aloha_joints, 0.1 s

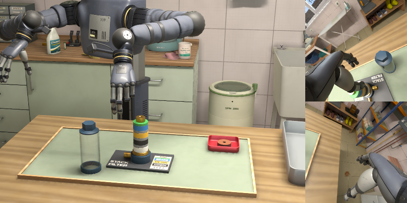R joints 81 15 -72 92 -134 94 -112, 593 7 241, 0 0 -100, 100 0 0, 96, tips 15 -12 123, 21 106 124, 4 106 125, -13 107 122, -28 104 102. L joints 108 70 -110 90 64 -67 63, 588 495 220, -1 0 -100, -81 -58 0, 53, tips 16 -13 125, 24 -80 125, 6 -81 125, -10 -40 66, -22 -39 59. Torso joints 750. Base. Camera 1605 1353 693, -77 -55 -33, -58 81 0
[1.880, 1.219, -1.928, 1.576, 1.109, -1.168, 1.094, 0.55, 0.016, -0.013, 0.125, 0.024, -0.080, 0.125, 0.006, -0.081, 0.125, -0.010, -0.040, 0.066, -0.022, -0.039, 0.059, 1.406, 0.257, -1.251, 1.607, -2.347, 1.639, -1.950, 1.00, 0.015, -0.012, 0.123, 0.021, 0.106, 0.124, 0.004, 0.106, 0.125, -0.013, 0.107, 0.122, -0.028, 0.104, 0.102, 0.750, 0.000, 0.000, 0.000]

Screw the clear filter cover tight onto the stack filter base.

[1.859, 1.207, -1.907, 1.539, 1.171, -1.074, 0.924, 0.55, 0.015, -0.013, 0.125, 0.024, -0.080, 0.125, 0.006, -0.081, 0.125, -0.010, -0.040, 0.066, -0.021, -0.039, 0.059, 1.406, 0.257, -1.251, 1.606, -2.347, 1.639, -1.951, 1.00, 0.015, -0.012, 0.123, 0.021, 0.106, 0.124, 0.004, 0.106, 0.125, -0.013, 0.107, 0.122, -0.028, 0.104, 0.102, 0.750, 0.000, 0.000, 0.000]
